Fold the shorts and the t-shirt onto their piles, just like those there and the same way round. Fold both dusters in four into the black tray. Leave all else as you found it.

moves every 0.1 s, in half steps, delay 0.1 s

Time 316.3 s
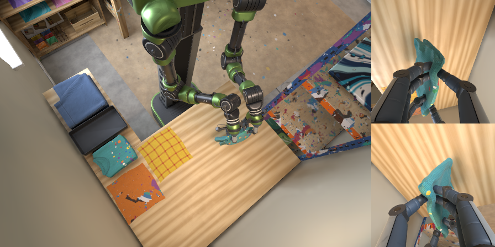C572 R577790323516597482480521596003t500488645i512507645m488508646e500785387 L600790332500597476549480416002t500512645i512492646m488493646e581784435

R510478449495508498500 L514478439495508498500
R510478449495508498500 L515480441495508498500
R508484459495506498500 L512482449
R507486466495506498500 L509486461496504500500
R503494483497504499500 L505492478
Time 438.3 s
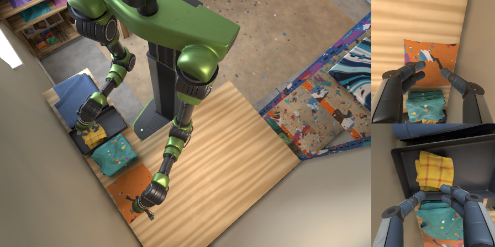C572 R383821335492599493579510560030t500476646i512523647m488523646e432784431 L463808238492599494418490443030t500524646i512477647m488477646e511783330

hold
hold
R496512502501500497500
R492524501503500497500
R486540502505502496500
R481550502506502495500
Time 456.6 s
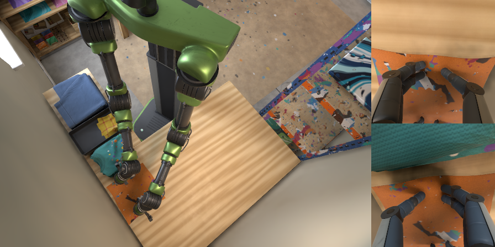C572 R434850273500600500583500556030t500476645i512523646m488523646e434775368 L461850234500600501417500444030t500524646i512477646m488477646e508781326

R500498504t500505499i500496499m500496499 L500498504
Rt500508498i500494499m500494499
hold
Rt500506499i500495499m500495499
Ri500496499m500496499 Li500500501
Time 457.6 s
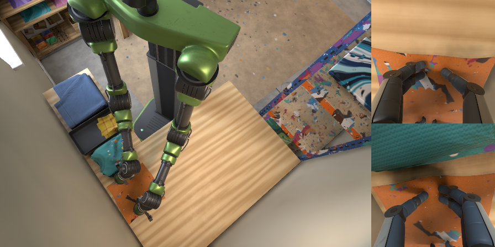C572 R434850273500600500583500556022t500480645i512519646m488519646e434775368 L461850234500600501417501444030t500524645i512477647m488477646e508781326

Rt500496500m500504500 L499508503i500499500
Rt500495501i500504501m500504501 Li500499500
Rm500505501
R500508504t500494501i500505501
hold
R500506504t500493502i500506502m500505502
Rt500492502m500506502
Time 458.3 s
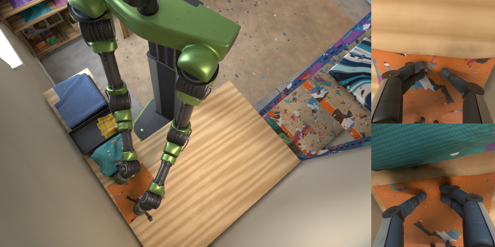C572 R434850272500600500583500556025t500479644i512521646m488521646e434775367 L461850234500600501417501444030t500523645i512477646m488477646e508781326

Ri500507502
Rt500492502m500507502 Lt500502501
Rt500496501 Lm500501501
hold
Ri500506502 Li500500501
Rt500501501i500500501m500500501 Lt500497500i500503500m500504500
Rt500504500i500496500m500496500 Lt500495500i500505500m500506500
Rt500505500i500495500m500495500 L502506504t500494500
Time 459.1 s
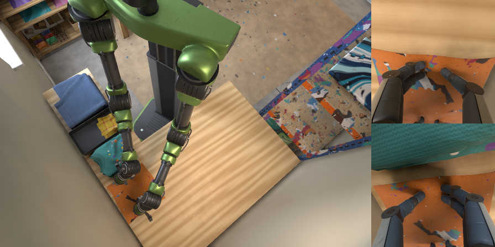C572 R434850272500600500583500556030t500476646i512523647m488522647e434775367 L461850234500600501417501444029t500524646i512477647m488477647e508781326

Rt500506500i500495500m500495500 Lt500494500i500505500m500505500
Rt500506500i500495500m500495500 Lt500494500i500504500m500505500
Rt500506500i500495500m500495500 Lt500494500i500504500m500505500
Rt500506500i500495500m500495500 Lt500494500i500504500m500505500
Rt500506500i500495500m500495500 L502508504499500498500t500494500i500504501m500505500
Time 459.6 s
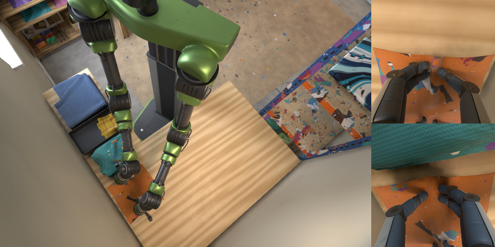C572 R434850272500600500583500556017t500482646i512517646m488516646e434775367 L461850234500600500417500444015t500516646i512484646m488485647e508781326

Rt500506500i500495500m500495500 Lt500494500i500504501m500505500
Rt500506499i500495500m500495500 Lt500494500i500505500m500505500
Rt500506499i500495500m500495500 Lt500494500i500505500m500505500
Rt500506500i500495500m500495500 Lt500494500i500505500m500505500
Rt500505500i500496500m500496500 L502508505t500493499i500505500m500506500
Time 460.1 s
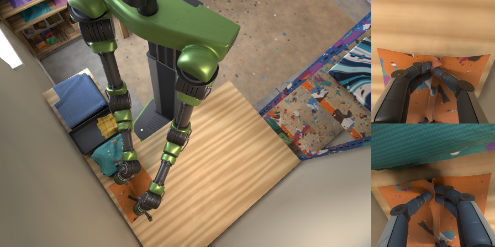C572 R434850272500600500583500556003t500489645i512510646m488509646e434775367 L461850234500600500417500444002t500509646i512490647m488491647e508781326

Rt500505500i500496500m500496500 L502508505t500493499i500505500m500506500
Rt500506500i500495500m500494500 Li500506500m500504499
Rt500502499i500494499 Lt500497499i500506500m500502499
Ri500493499m500498499 L501508506t500495498i500503499m500504499
R499510507t500507497i500495498m500494498 Lt500486493i500509495m500511495
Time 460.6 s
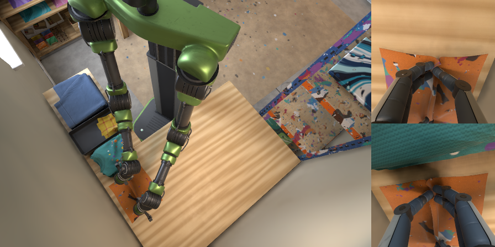C572 R434850272500600500583500556000t500491647i512507648m488507648e434775367 L461849234500600500417500444000t500507647i512494648m488493648e508781326

R498508505t500518492i500489494m500488494 Lt500477487i500516491m500518491
Rt500527485i500482490m500480490 Lt500470481i500522487m500524487
Rt500530482i500478488m500477488 Li500522488
L502506504
hold
Ri500479489 L502508504
R499508507
L502506504
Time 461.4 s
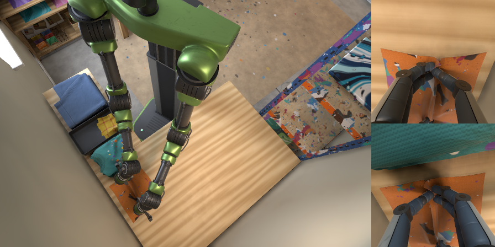C572 R434850272500600500583500556000t500492646i512506647m488506647e434775367 L461850234500600500417500444000t500505646i512495646m488495647e508781326

hold
hold
L502508504
R499510507
hold
R499508507 L502506504
hold
hold
L502508504
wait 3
R499502507 L502500504
R499494507 L502492504
R499482507 L502480504i500520489m500522489
R499470507 L501468502
R501462506 L499460503
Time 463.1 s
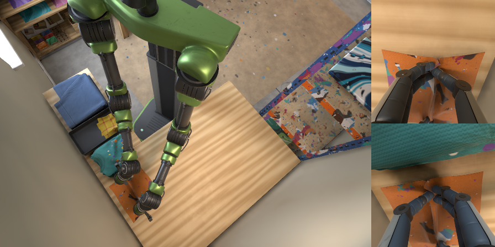C572 R434848272500600500583500556000t500493646i512506647m488506647e434775368 L461848234501600500417501444000t500505646i512495646m488495647e508782327

R501460506 L499460503
R500460504 L501460502500502500500
R500460504500502500500 L501460502
R500460504 L500460500
R500460504 L501460502
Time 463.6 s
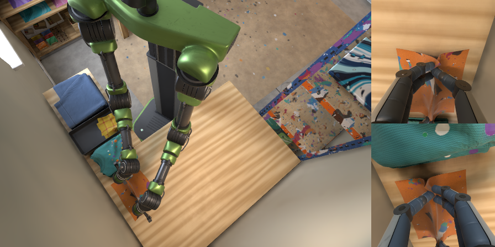C572 R434840273500600500583500556000t500493646i512506647m488506647e434776370 L461840234500600500417500444000t500505646i512495646m488495647e508782327

R498460505 L498458501
R498460505 L499458503
R498460505 L498458501
R499460503 L498460501
R499460503 L497460499
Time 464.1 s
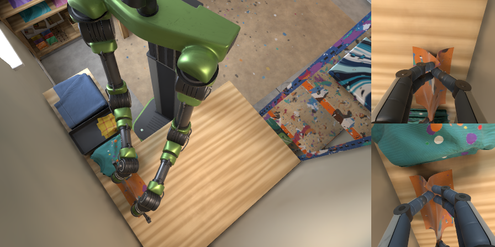C572 R434831273500600500583500556000t500493646i512506647m488506647e433776370 L461831234500600500417500444000t500505646i512495646m488495647e508782327

R499460503 L497458499
R497460503501500502500 L497458499499500503500
R496462502499500503500 L495458498497500503500
R491462500498500505500 L491460495495500504500
R487466495496500506500 L485462491495500504500
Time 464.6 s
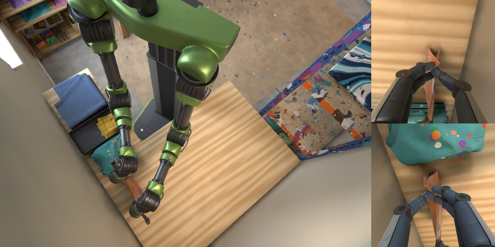C572 R434823272499600500583501556000t500493646i512506647m488506647e434776369 L460823234499600500417499444000t500505646i512495646m488495647e508781326

R481468491496500506500 L482468488496500506500
R477472488496500506500 L479472487496500506500
R478478490496500506500 L480478489496500506500
R482486493 L483484490
R488492497497500503500 L489490494
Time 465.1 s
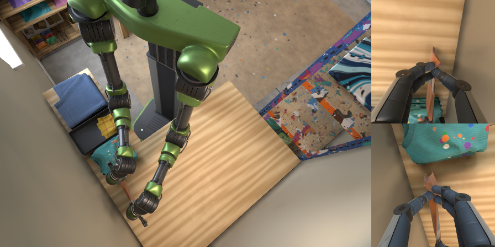C572 R430817270495600497583506556000t500493646i512506647m488506647e433775368 L456817231495600497417494444000t500505646i512495646m488495647e507780323

L495496498498500501500
hold
hold
hold
hold
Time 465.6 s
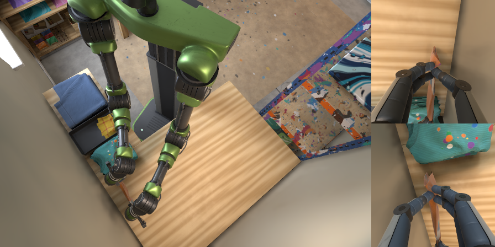C572 R428816269494600496583507556000t500493646i512506647m488506647e433775368 L455816230494600497417493445000t500505646i512495646m488495647e506780323

hold
hold
hold
hold
hold
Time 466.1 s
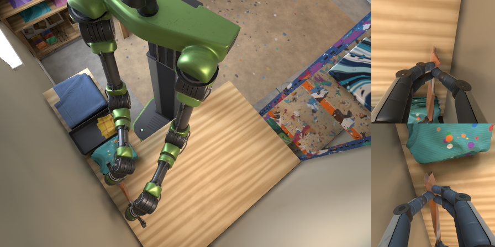C572 R428816269494600496583507556000t500493646i512506647m488506647e433775368 L455816230494600497417493445000t500505646i512495646m488495647e506780323

hold
hold
hold
hold
hold
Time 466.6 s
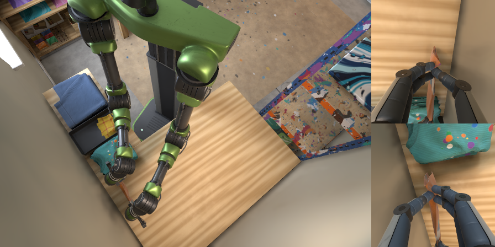C572 R428816269494600496583507556000t500493646i512506647m488506647e433775368 L455816230494600497417493445000t500505646i512495646m488495647e506780323

R498504501498500501500 L499502498499500503500
R498506495497500503500 L497504493495500504500
R497512488494500507500 L496510486493498508500
R497514484491500510500 L495514485491498510500
R497516484490500513500 L495516485490498513500
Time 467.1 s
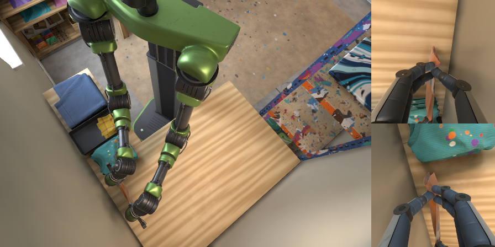C572 R428817267492599495583510555000t500493646i512506647m488506647e433775367 L454817228491599494418490444000t500505646i512495646m488495647e506780323

R496516486489500514500 L497516488490500513500
R499520494489500514500 L499520494489500514500
R503524501489500514500 L503524501489500514500
R508526507490500513500 L508528507491500515500
R512528512490500513500 L512528512490500513500t500473483
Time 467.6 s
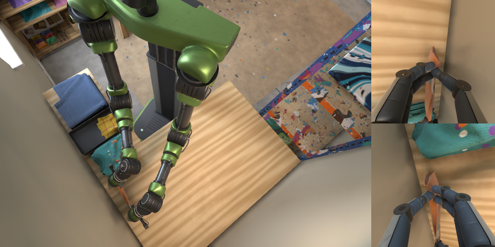C572 R428821265482598487581522554000t500493646i512506647m488506647e435775368 L454821226482598487419478445000t500505646i512495646m488495647e509781325

R517526514490500513500 L517526514490500513500
R521526517490500513500 L521524517490500513500
R522522519492500512500 L523522518492500512500
R522522521492500512500 L523520518491500510500
R522520521493500510500 L524520520491500510500
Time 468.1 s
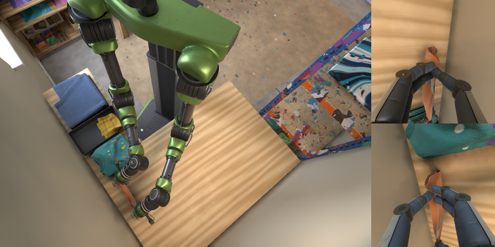C572 R431826267473595482578533553000t500493646i512505647m488506647e437777372 L457826228473594482422467447000t500505646i512495647m488495647e512784333

R524518520493500510500 L524518520491500510500
R524518520493500510500 L524520520493500510500
R524520520491500510500 L523520518493500510500
R522522521491500510500 L523520518493500510500
R522522521493500510500 L523520518491500510500
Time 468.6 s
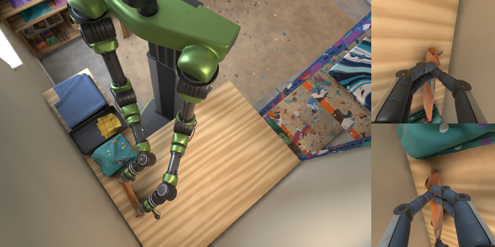C572 R436830270466591477576541551000t500493646i512505647m488506647e439778375 L462830232466591477425459449000t500505646i512495647m488495647e516785340

R522522519493500510500 L524522520493500510500
R522522519493500510500 L522522519493500510500
R522522519493500510500 L523522518495500509500
R522522519495500509500 L521522517493500510500
R522522519494500507500 L523524516494500507500
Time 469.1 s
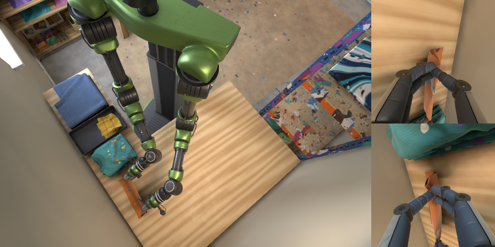C572 R441835273460587472572549549000t500493646i512505647m488506647e441778377 L467834235460587473428451451000t500505646i512495647m488495647e518786346

R521522517494500507500 L521524517494500507500
R521524517494500507500 L521524517494500507500
R521524517496500506500 L522524519494500507500
R521524517496500506500 L521524517494500507500
R522524519496500506500 L521524517496500506500
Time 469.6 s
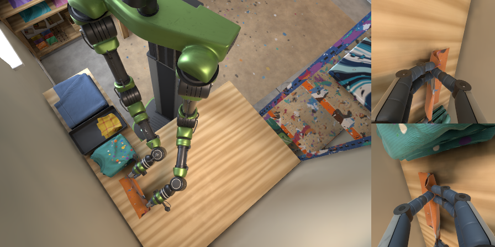C572 R445839276455584469570554547000t500493646i512505647m488506647e444778377 L471839238455584469431445453000t500505646i512495647m488495647e519787350

R519524518494500507500 L521524517496500506500
R519524518494500507500 L521524517496500506500
R521522517496500506500 L523522516494500507500
R522520519496502506500 L521522517494500507500
R524518520 L523520518
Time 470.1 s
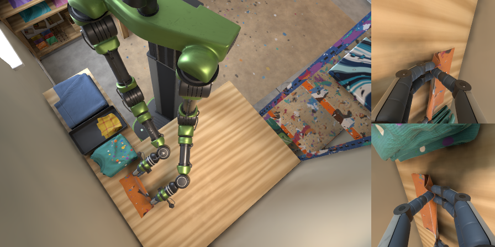C572 R450844279451581467567559545000t500493646i512505647m488506647e447776376 L475844241451581467433441455000t500505645i512495647m488495647e519787353

R522518521497500503500 L522520519497500503500
R519514518 L521514517
R515510515499500503500 L517510514
hold
hold
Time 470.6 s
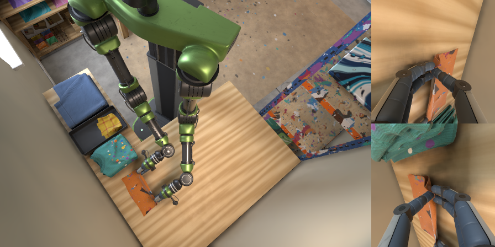C572 R454847282449579466566561544000t500493646i512505647m488506647e451775375 L480847244449579465435438456000t500505645i512495647m488495647e520787355

L502502504
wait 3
Rt500525485i500482490m500481490 Lt500476486i500518491m500519490
Rt500511493i500494496m500492495 Lt500490493i500506495m500507495
Rt500495498i500507499m500506498 Lt500507499i500493499m500493499
Rt500489500i500512500m500510500 Lt500513500i500488500m500488500
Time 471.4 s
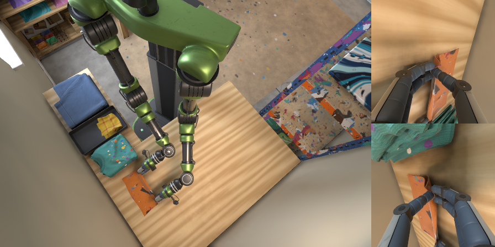C572 R454847282449579466566561544000t500493645i512506646m488507647e452774374 L480847244449579465435439456000t500505645i512494646m488494647e520787355

Rt500488501i500513501m500511501 Lt500515501i500488501m500487501
Rt500491501i500509501m500508501 Lt500511501m500491501
Rt500497500i500503500m500503500 Lt500504500i500497500m500497500
hold
Ri500499500 Lt500499500i500501500
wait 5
R501500506501500497500 L502500504501500497500
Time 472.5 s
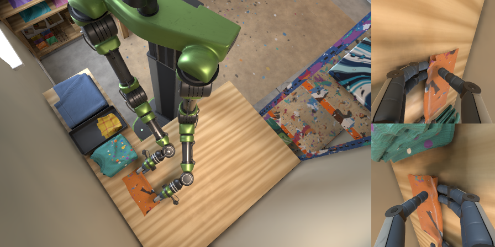C572 R454847282449579466566561544018t500482645i512517646m488517646e452774374 L480847244449579465435439456019t500518645i512483647m488483647e520787355

R502500505504500494500 L504500505504500494500
R504500509506500489500 L505500506509500490500
R507500510511500484500 L509500509511500486500
R508500512512500482500 L509500511512500484500
R509498511512498482500 L511500510512500482500
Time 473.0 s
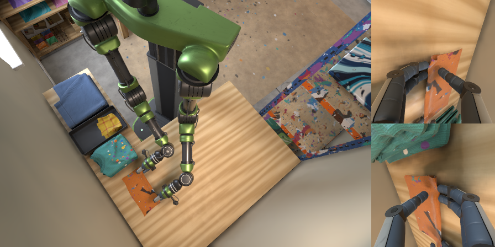C572 R455848283454584469569555546018t500482645i512517646m488517646e450776376 L481848245454583469431445453019t500518645i512483647m488483647e520787355

R509500511512498482500 L511500510512500482500
R511500510512498482500 L511500510512500482500
R513500510513500481500 L512500512512500482500
R512500512513500481500 L514500511513500481500
R513500514512500482500 L514500511512500482500
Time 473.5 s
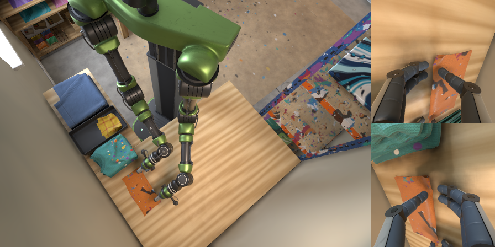C572 R458848285466591477576541551018t500482645i512517646m488517646e447777378 L484848247466591477425459449018t500518645i512483647m488483647e520787356

R513500514511500484500 L514500511512500482500
R515500513509500485500 L515500513509500485500
R515498513508500488500 L517498514508500488500
R517496514507500490500 L517496514507500490500
R515494515507500490500 L517494514507500490500
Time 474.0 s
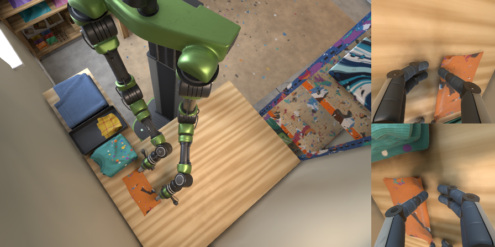C572 R461848287477596484579529554018t500482645i512517646m488517646e446778380 L487848249476596484421471446018t500518645i512483647m488483647e520787355

R515490513506500493500 L515490513506500493500
R511486510504500494500 L512486512504500494500
R509484509503500497500 L509482509503500497500
R506482508503500497500 L507480506503500497500
R503480507 L505480506
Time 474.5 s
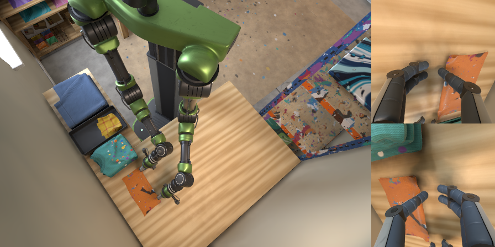C572 R464845289481597487581523555018t500482645i512517646m488517646e445779380 L490845251481597487420477445018t500518645i512483647m488483647e520787356

R502480505501500497500 L504480505501500497500
R502482504501500497500 L502482505501500497500
R502486504 L502486504
hold
hold
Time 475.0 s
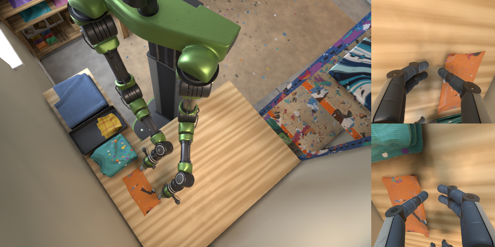C572 R465841290483598488581521555018t500482645i512517646m488517646e445779381 L491841251482598488419479445018t500518645i512483647m488483647e520787356

hold
R502480504 L502490504t500504500i500495500m500496500
R502460505 L501480508t500512500i500488500m500488500
R501440508 L501472508498506496500m500489500
R498432510 L500472509495514494500
R493436510 L497476508493526490500
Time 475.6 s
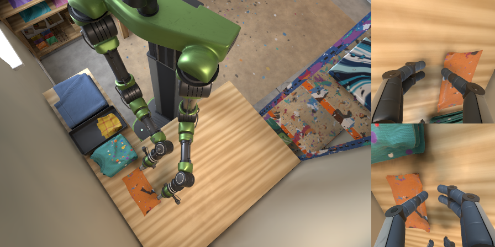C572 R465836290483598488581521555018t500482645i512517646m488517646e445779382 L491839252483598488419479446035t500527645i512475647m488475647e520787357

R489446509500502500500 L496482506490534487500
R485458511 L495486504486540484500
R482460513 L497488503486542482500
R478462514 L497490503486544482500
R476464515 L495490504486544484500
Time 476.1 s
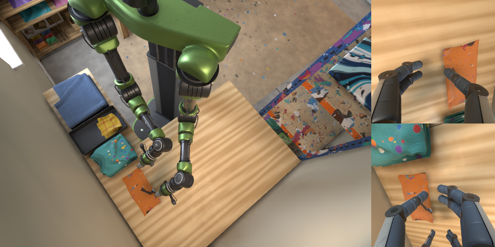C572 R463825292483598488581521554018t500482645i512517646m488517646e443780384 L491835252489598484407484468042t500530645i512471647m488471647e520787356

R472468517 L494492505487544486500
R469472518 L494492505487544486500
R464474523502500499500 L495494504488544488500
R457476526 L495494502488544488500
R450480531501500497500 L495494502489544490500
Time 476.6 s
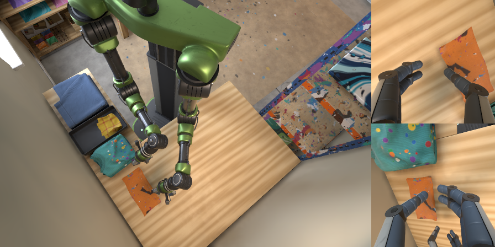C572 R457818295483598488581520554018t500482645i512517646m488517646e440782387 L490833252493597477400493500042t500530645i512471647m488471647e519787354

R445482533501500497500 L492494501489544490500
R442484537 L492494501491546491500
R439486536501500497500 L492494501491546491500
R439490536504500498500 L492496501489546490500
R439492536 L490496502486544489500
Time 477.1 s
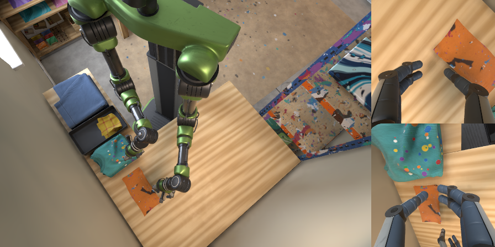C572 R446813301485598489582518555018t500482645i512517646m488517646e434784394 L488831252492596472406502533042t500530645i512471647m488471647e519787350

R440494533502500499500 L488496503484544489500
R439496534501500497500 L488496503484544489500
R437498535 L487496501484544489500
R437498535501500497500 L487496499484542488500
R437498535501500497500 L485496500484542488500
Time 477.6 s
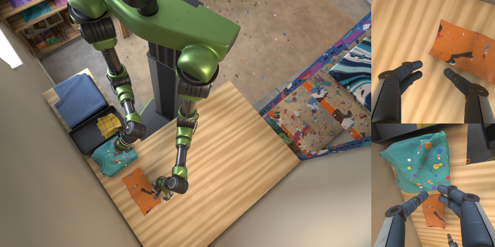C572 R433812308487599491582516555018t500482645i512517646m488517646e429786402 L486830252489593465421514560042t500530645i512471647m488471647e519786348

R435498536 L485498500484542488500
R435498536501502497500 L485500500484542488500
R434498538504504498500 L485500500483542486500
R434500538503506497500 L485500500480542485500
R432500539503506497500 L482500499480540485500
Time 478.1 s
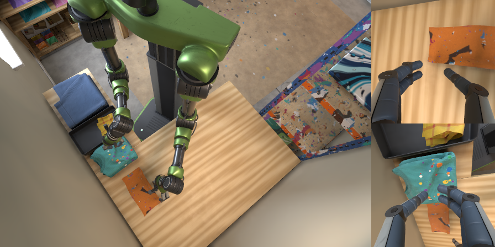C572 R420811315489599492583513555018t500482645i512517646m488517646e425787411 L483830251485589457445528579042t500530645i512471647m488471647e518786347

R432500539503506497500 L480502500480540485500
R433500541503506497500 L480502500480540485500
R433500541503506497500 L480502500480540485500
R434500543501506497500 L480502500480540485500
R434500543501508497500 L480502500481540482500
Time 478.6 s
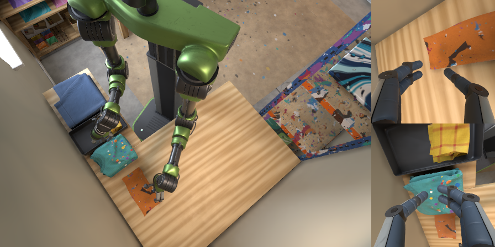C572 R405811322492600495585509551018t500482645i512517646m488517646e425787418 L478830250481584450474545585042t500530645i512471647m488471647e518786348

R435502545501510497500 L480502500482540480500
R435502545503512497500 L479500498482540480500
R435502545503512497500 L478500499484540479500
R436500544503512497500 L478500499484540479500
R437502546503514497500 L478502501484540479500
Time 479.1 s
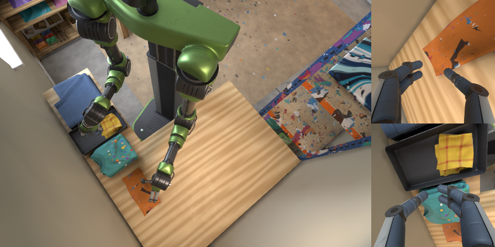C572 R391811331495600497589506545018t500482645i512517646m488517646e427786423 L474830249477580445506558582042t500530645i512471647m488471647e517786348

R441502548503514497500 L480502500484538479500
R443502550501514497500 L480502500486538478500
R444502551502514499500 L479500503489540476500
R447502552502516499500 L481500502493540475500
R448502554501518497500 L479500503495540474500
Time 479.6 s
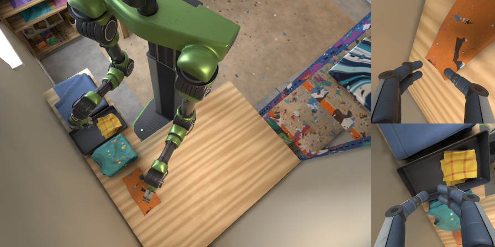C572 R378811341498600498593503536018t500482645i512517646m488517646e431786425 L469830249474578444537562569042t500530645i512471647m488471647e516786348

R448502554501518497500 L480502500495538474500
R450502555501518497500 L481502502495538474500
R453500556502518499500 L481502502495538474500
R457500556501518497500 L482502504497540473500
R460500557501518497500 L485502505499540474500
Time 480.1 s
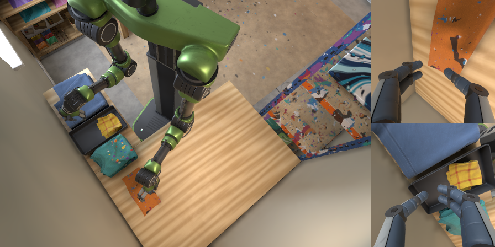C572 R367811352500600499597501524018t500482645i512517646m488517646e434786424 L465830249473581448566555552042t500530645i512471647m488471647e513786345

R464502556501516497500 L487504506501540473500
R466502557501516497500 L486502504504540474500
R470502555501516497500 L486502504506540473500
R470502555501516497500 L487504506506540475500
R472502554501516497500 L488504508506538475500
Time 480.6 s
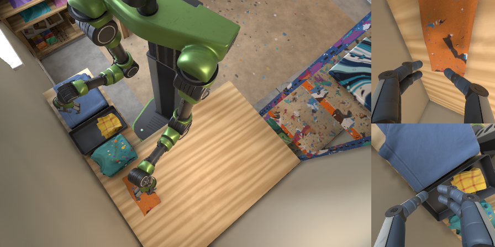C572 R360811363502600500599498512018t500482645i512517646m488517646e437785423 L461831250475587457587539529042t500530645i512471647m488471647e510785341

R472502554502516499500 L490504507506538475500
R475502551502516499500 L490504507506540475500
R476502548502516499500 L492504506507542477500
R477502547499514498500 L492504506508542479500
R479500547499512498500 L494504507511542480500
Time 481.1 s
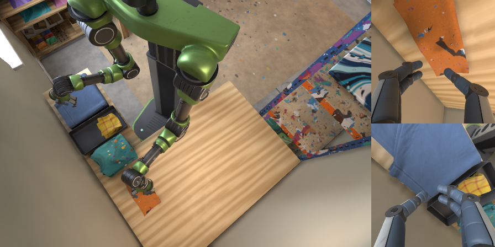C572 R354811374504600500600496500018t500482645i512517646m488517646e438785421 L459832251481593468598522504042t500530645i512471647m488471647e507784339

R481500546499512498500 L494506507511542480500
R482500543502512499500 L494506507511542480500
R484502542502512499500 L494506507512542482500
R486502541502512499500 L494506507512542482500
R487502539500510500500 L495506509512542482500
